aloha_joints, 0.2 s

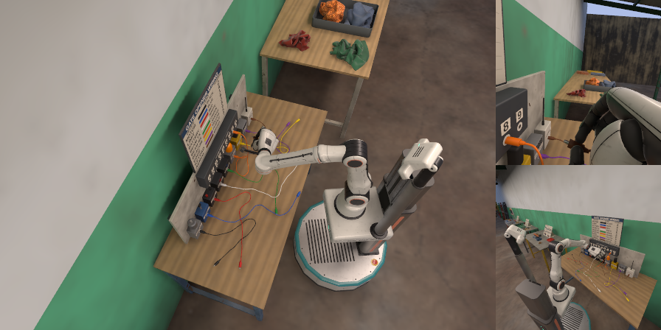R joints 11 7 110 -95 87 124, 546 -333 275, 32 -53 -79, -53 -79 32, 0, tips 25 52 154, 26 79 156, 9 64 89, -14 61 79, -31 60 72. Torso joints 466. Base. Camera 560 721 1819, 2 -50 -87, -100 5 -5
[0.184, 0.128, 1.925, -1.653, 1.517, 2.158, 0.00, 0.025, 0.052, 0.154, 0.026, 0.079, 0.156, 0.009, 0.064, 0.089, -0.014, 0.061, 0.079, -0.031, 0.060, 0.072, 0.466, 0.000, 0.000, 0.000]

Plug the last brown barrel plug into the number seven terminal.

[0.170, 0.256, 1.804, -1.645, 1.496, 2.170, 0.00, 0.026, 0.061, 0.149, 0.028, 0.070, 0.151, 0.009, 0.064, 0.089, -0.015, 0.060, 0.079, -0.031, 0.059, 0.072, 0.467, 0.000, 0.000, 0.000]
